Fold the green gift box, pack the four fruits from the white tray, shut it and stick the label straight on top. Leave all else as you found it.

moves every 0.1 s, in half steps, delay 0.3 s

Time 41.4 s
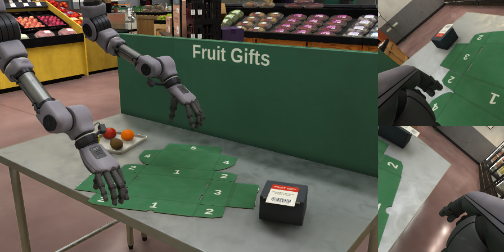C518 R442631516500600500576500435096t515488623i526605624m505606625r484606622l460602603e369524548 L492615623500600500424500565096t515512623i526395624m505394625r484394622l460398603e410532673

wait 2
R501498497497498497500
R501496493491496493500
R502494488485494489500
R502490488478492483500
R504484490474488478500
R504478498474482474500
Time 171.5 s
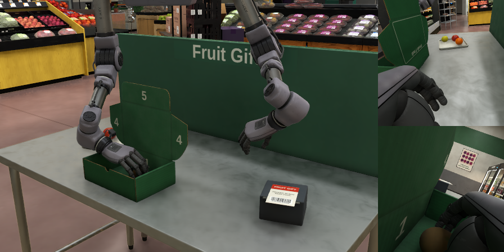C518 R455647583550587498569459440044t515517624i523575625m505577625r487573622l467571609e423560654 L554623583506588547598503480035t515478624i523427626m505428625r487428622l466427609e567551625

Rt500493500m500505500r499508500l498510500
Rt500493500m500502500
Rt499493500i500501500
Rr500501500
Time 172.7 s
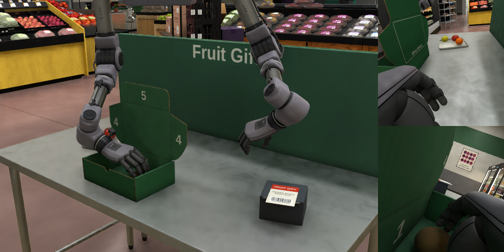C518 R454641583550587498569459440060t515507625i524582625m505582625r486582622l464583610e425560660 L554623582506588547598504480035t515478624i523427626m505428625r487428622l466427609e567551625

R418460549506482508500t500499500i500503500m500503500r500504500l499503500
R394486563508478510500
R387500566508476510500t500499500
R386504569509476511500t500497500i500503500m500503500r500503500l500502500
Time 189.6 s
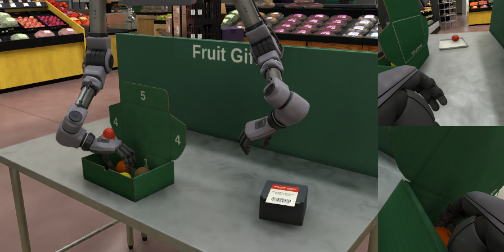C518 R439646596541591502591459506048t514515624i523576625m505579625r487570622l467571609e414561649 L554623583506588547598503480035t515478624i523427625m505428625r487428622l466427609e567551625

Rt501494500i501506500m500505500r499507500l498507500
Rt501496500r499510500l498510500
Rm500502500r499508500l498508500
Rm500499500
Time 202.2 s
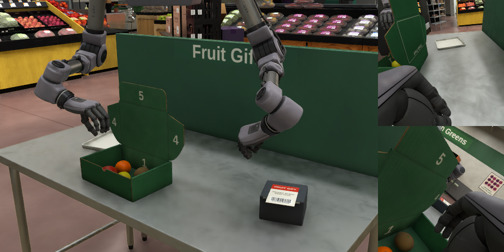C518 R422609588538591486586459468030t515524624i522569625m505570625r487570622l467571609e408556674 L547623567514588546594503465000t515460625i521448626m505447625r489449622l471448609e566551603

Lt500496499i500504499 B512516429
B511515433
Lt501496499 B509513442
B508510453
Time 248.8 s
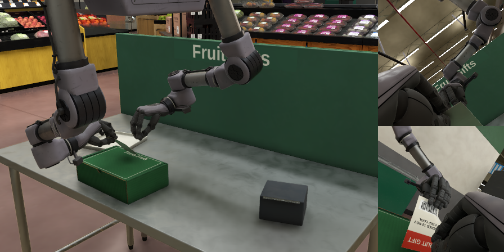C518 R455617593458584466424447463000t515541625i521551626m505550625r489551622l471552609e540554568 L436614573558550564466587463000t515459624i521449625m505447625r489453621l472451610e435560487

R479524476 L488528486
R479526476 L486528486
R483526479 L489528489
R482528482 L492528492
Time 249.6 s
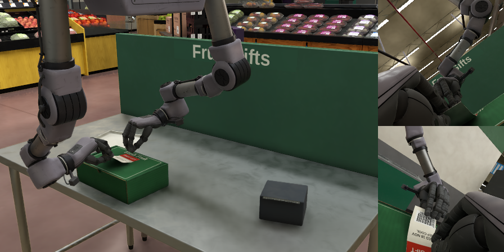C518 R448627586458584466424447463000t515541625i521551626m505550625r489551622l471552609e529558562 L432626569558550564466587463000t515459624i521449625m505447625r489453621l472451610e423560492

R501516502t500504498i500496498m500499499
Rt500507497i499492497m500497498 Lt501494498i500507497m500503499
Rt499503499m500496498r500498500l500498500 Lt500498499i500502499m500501499
Rm500496499r500496500l501496500 Lt500501500i500499500m500499500r500499500
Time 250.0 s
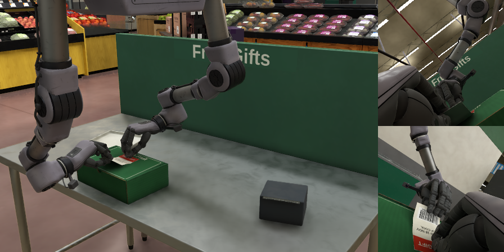C518 R447631585458584466424446463000t516545623i521554626m505551626r489551622l471552609e526558563 L432627568558550564466587463000t515459623i521449625m505448625r489453621l472451610e422560493

Ll500499500
Rm500496499 Lt500501500i500499500m500499500r500499500l500498500
Lt500502500i500499500m500498500r500499500
Lt500504500i500497500m500496500r500497500l499496500
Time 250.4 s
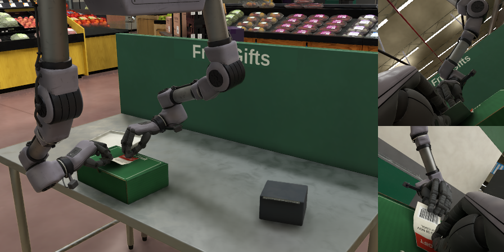C518 R447631585458584466424446463000t516545623i521554626m505550625r489548622l472549609e526558563 L432627568558550564466587463000t515460623i521447626m505447625r489452621l472451610e422560493

Lt500509501i501492500m500493501r499492500l498492500
Lt500510501i501491500m500493501l497487501
Lt500509501r499491500l498493500
Lt499507500m500498500r499493501l499495500
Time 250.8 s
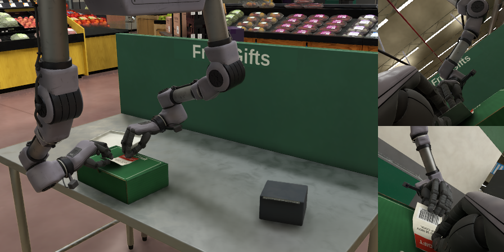C518 R447631585457584466424446463000t516545623i521554626m505550626r489547622l472548609e526558563 L432628568558550564466587463006t515465624i521444625m505443625r489448621l471446609e422560494

hold
R501506497 Lt499502500
R499494498 Lt499500500
R498484494 Lt499499500
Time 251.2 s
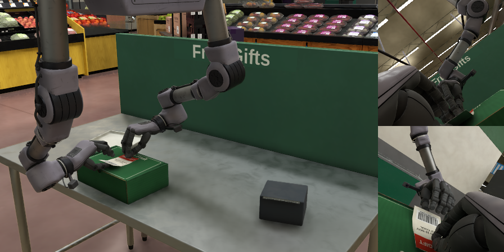C518 R447631585457584466424446463000t516545623i521554626m505550626r489547622l472548609e526558563 L432628568558550564466587463021t515474624i522437626m505438625r488438622l469437610e422560493

R483484481i499493498m500499499r500504500l499504500
R472496468t501507498 Lt499498500
R477514475t501508497i499493497
R495526493m500498499 Lt499498500
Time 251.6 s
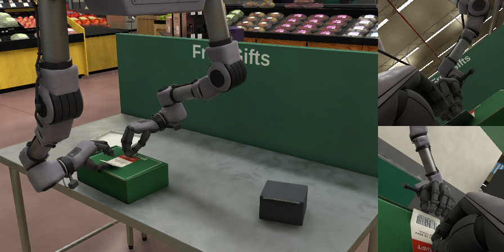C518 R446629583458584466424447463000t515543624i521552626m505549625r489548621l472549609e527558560 L432627569558550564466587463020t515473624i522437626m505438625r488438622l469437610e422560493

R502518504t501508497 Lt500498500
R501508502t500507498i499491497 L500500500
R500494500t500502500i499492498m500496499r500496500l501496500 Lt500498500
R497482497t500502499
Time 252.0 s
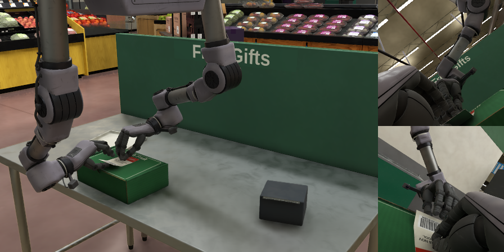C518 R443631580457584465424446463000t516546623i521554626m505550625r489551622l471552609e523559558 L432627569558550564466587463019t514472624i522437626m505438625r488438622l469437610e422560494

R482482483t500502499i499494498m500499499r500501500l500501500 Lt500498500
R470496469i500496498
R479514476t501507498i500495498
R495526493t501509497i500495498m500499499l500501500
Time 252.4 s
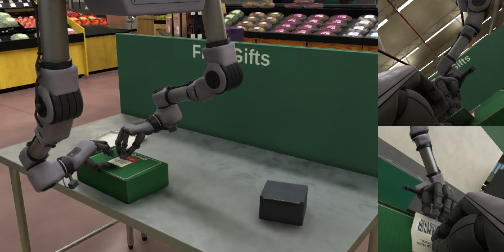C518 R442628579458584466424447463000t515542624i521551626m505549625r489548622l471549609e523559556 L432627569558550564466587463017t515470624i522437626m505438625r488438622l469437610e422560493

R503522503t501508497 Lt501500500
R503518503t501508498 L499500498
R503514503t501507498i499491497m500495499r500498500l500498500 L492500490
R504514505t500503499i499492497m500495499r500496500l501496500 L488500486
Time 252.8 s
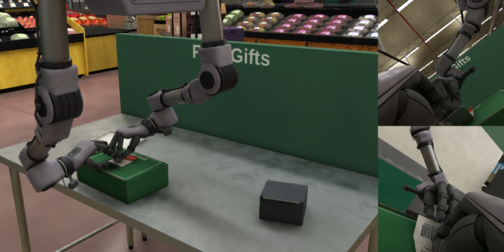C518 R439631576458584465424446463000t516545623i521552626m505550625r489551622l471552609e520559554 L432627569558550564466587463016t515469624i522437626m505438625r488438622l469437610e422560493

L488500486t501498499
L486498486
Rr500498499 L486498486
L486498486t501496498
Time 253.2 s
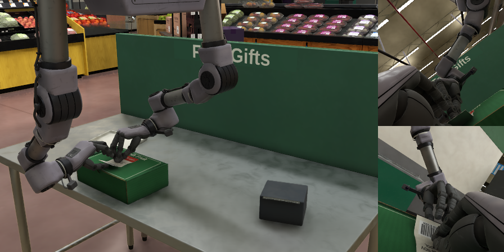C518 R440631577457583465424446463000t515546623i521553626m505552626r489548622l472549609e520559555 L431628567558550564466587463020t515473625i522437626m505438625r488438622l469437610e421560493

L488498486t501495498
L487498484
L485498485t500495498
L485498485
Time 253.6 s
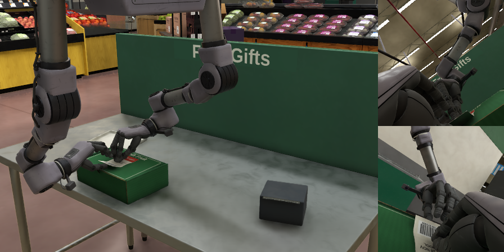C518 R440631577457583465425446463000t515546623i521553626m505552626r489547621l472548609e520559555 L431627567558549564467587463020t515473625i522437626m505438625r488438622l469437610e420560492

Lt500499500
hold
hold
Lt500500501
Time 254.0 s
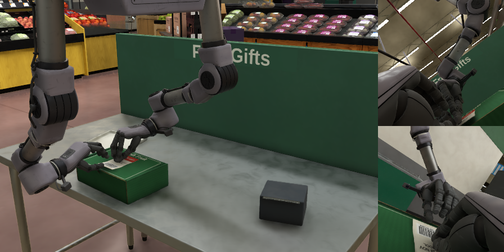C518 R440631577457583465425446463000t515546623i521553626m505551626r489547621l472548609e520559555 L428627564558550564466587463015t515468623i522437626m505438625r488438622l469437610e420560490

L499500498
L492498490
R502512499 L483494481
R502502499 L479492474
R500490496 L479492476
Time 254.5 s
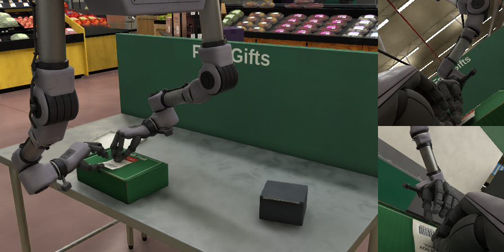C518 R440631577457583465425446463000t515546623i521553626m505551626r489547621l472548609e520559555 L428627564558550564466587463016t515469625i522437626m505438625r488438622l469437610e420560490

R489484485t501502499i500494498m500498498r500502500l500501500 L481492480
R475488471t501504499i500498499m500500499r500504500l499504500 L483494479
R466498464t501505499i500497499 L481492480
R469508467t501508498i500496498m500499499r500502500 L483492481
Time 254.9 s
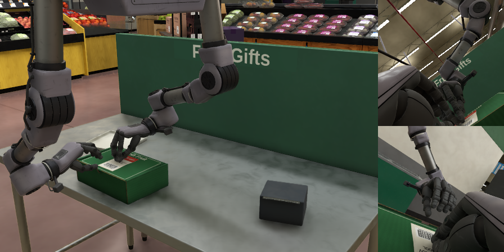C518 R439629576458584466424447463000t514542624i521550625m505549625r489547621l472548609e520559553 L423625559558550564466586463016t515469625i522437626m505438625r488438622l469437610e419560485

R485516485t501507498 L488492486
R499520498t501505498i500497499m500499499 L491492489
R503514503t501503499i500498499m500500499r500501500 L495494493
R503512501t501500500i500498499
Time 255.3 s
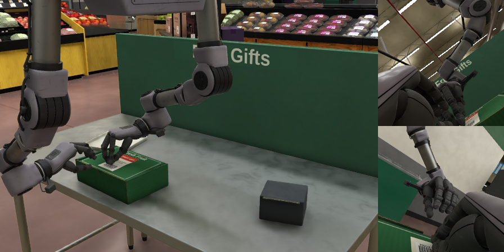C518 R433631569458584466424447463000t514542624i521550625m505550625r489550621l471552609e515559548 L420624555558550564466586463016t515469625i522437626m505438625r488438622l469437610e418560481

Rt500503499i500495498m500497499
Rt501506497i499493497m500496499
Rt500506497i499494497
Rt500503498m500494499l501496500
R502506499t500501499m500495499
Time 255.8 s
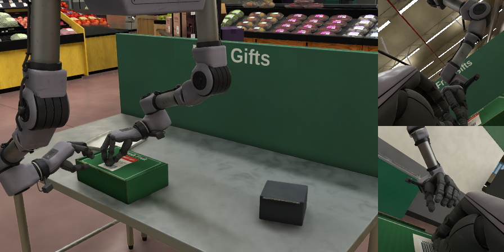C518 R433631570458584465424446463000t515545622i521552626m505551626r489551621l471552609e515559549 L419623554558550564466587463016t515469625i522437626m505438625r488438622l469437610e418560479

R502496499t500502499
R508488499t501504499
R524486505t501506499i500497499m500500499l499504500
R537490511t502509498i500497499m500500499l499504500
R538500514
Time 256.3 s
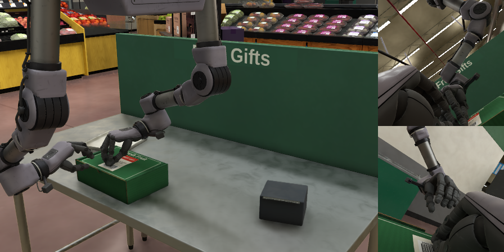C518 R433631569458584466424447463000t514541623i521549625m505548626r489551621l472548609e516559547 L419623554558550564466587463016t515469625i522437626m505438625r488438622l469437610e418560479

R533508512t502510497i500495498
R520516507t502510497m500498498
R510520503t502509498i500495498
R503514501t501501500i500499500m500500499r500501500
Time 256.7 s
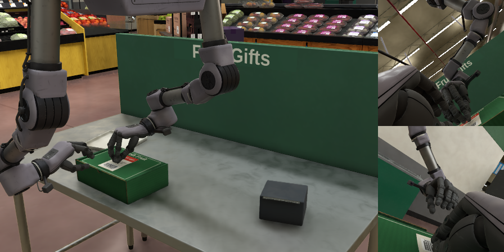C518 R441629572458584466424447463000t514542624i521550625m505550625r489551621l471552609e523558550 L419623554558550564466587463016t515469625i522437626m505438625r488438622l469437610e418560479

Rm500499500
Rt500501499i500496498m500497499
R499510498t500504497i499493497m500496498
Rt500502498i499492497m500494498l501496500
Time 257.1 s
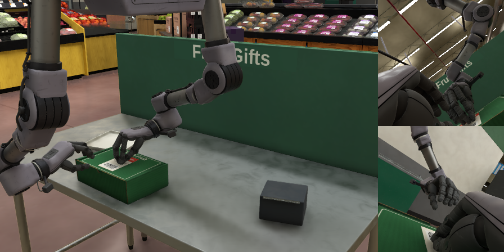C518 R443631573458584466424446463000t515546623i521553627m505552626r489552621l471552609e523558551 L419623554558550564466587463016t515469625i522437626m505438625r488438622l469437610e418560479

Rt500501500
R499504498
R502486499t501502500
R504460505 L500498500t500501500i500499500m500498500r500498500l500498499
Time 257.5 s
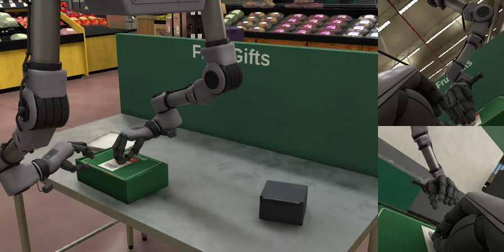C518 R443631572457584466424446463000t515546622i521553626m505552626r489552621l471550609e523558551 L419623554558550564466587463016t515469625i522437626m505438625r488438622l469437610e418560479

R511440517t501501500i500496499m500499499r500502500l499503500 L500484500t500503500i500498500m500497500r500497500l499497499
R518432529t501500500i500499499m500502499l499505500 L497468499t500501500i500499500m500499500r500498500l500499500
R525430539t500494501i500505500m500508500r500505501l498508500 L497456497t500504500i500496500m500496500r500496500l499497500
R528436542t500497501i500501499m500503500r500500501l499504500 L498450496t500501500i500499500m500499500r500499500l500499500
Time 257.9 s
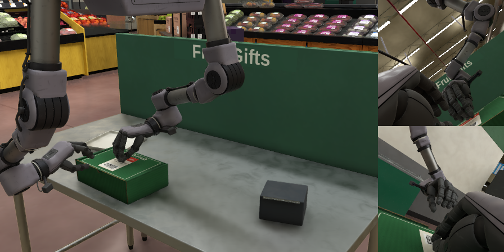C518 R443626573458584466424447463000t515543623i521552626m505549626r489552621l472548609e527557550 L419622554558550564466587463017t515469625i522437626m505437625r488437622l468436609e418560478

R526442541t500495501i500504500m500504500r500503500l499505500 L499452498t500504500i500496500m500496500r500496500l499496500
R520454533t500494500i501506500m500506500r500505500l499507500 L499462498t500506500i501494500m500494500r499494500l499494500
R510474520t500491500i501509500m500509500r499509500 L497478499t500506500m500494500l499494500
R503490507t500489500i501510500m500511500r499510500l498508500 Lt500504500
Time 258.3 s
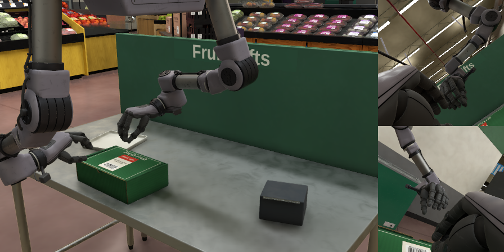C518 R449611582458584466424447463000t515539624i521554625m505555625r489555622l470555609e539554557 L418612553558551564466586463023t515472625i522434626m505434625r488434622l468433609e423559470

Rt500489500i501511500m500511500r499510500l498509500
Rt500491500i501509500m500509500r499509500l498510500 Li500499500r500499500
hold
Rl499504500
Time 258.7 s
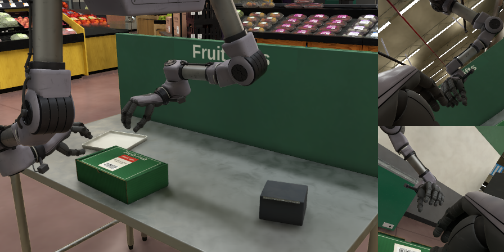C518 R451606585458584466424447463021t515529624i522565625m505566625r488565622l468564609e542553560 L418608553558550564466586463035t515478625i523428626m505428625r487428622l466427609e424559468

hold
hold
hold
hold
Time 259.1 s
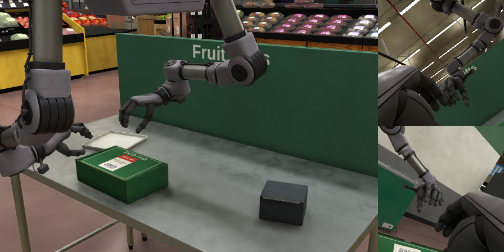C518 R451606585458584466424447463035t515522624i523572625m505573625r487573622l466573609e542553560 L418608553558550564466587463036t515479625i523427626m505428625r487427622l466427609e423559468

hold
hold
hold
hold
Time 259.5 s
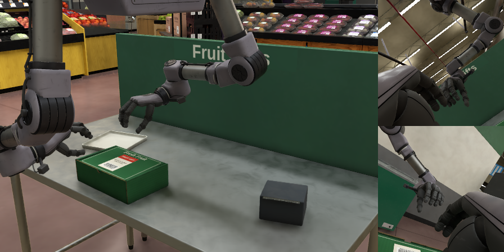C518 R451606585458584466424447463035t515522624i523572625m505573625r487573622l466573609e542553560 L418608553558550564466587463036t515479625i523427626m505428625r487427622l466427609e423559468

hold
hold
hold
hold
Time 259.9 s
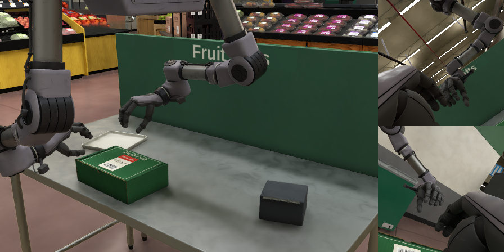C518 R451606585458584466424447463035t515522624i523572625m505573625r487573622l466573609e542553560 L418609553558550564466587463036t515479625i523427626m505428625r487427622l466427609e423559468

done
